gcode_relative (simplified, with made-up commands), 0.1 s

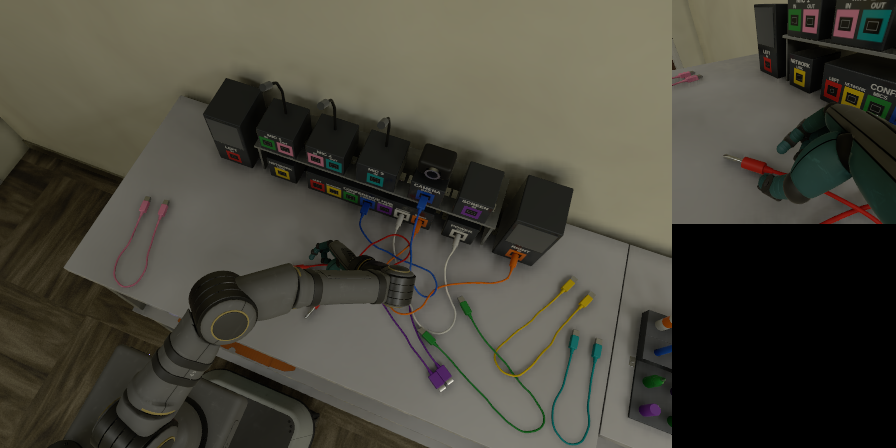R 465 -132 44, -35 61 -71, 87 50 0, 16, tips 13 20 104, 13 60 105, 5 37 62. Base. Camera 162 -315 1000, 39 17 -91, 37 -93 -1

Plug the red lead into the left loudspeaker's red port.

G91 G1 X0.0 Y4.7 Z-6.9 A0.0 B0.0 C0.0 S11.2
M100 (thumb) 0.0 3.1 -0.1
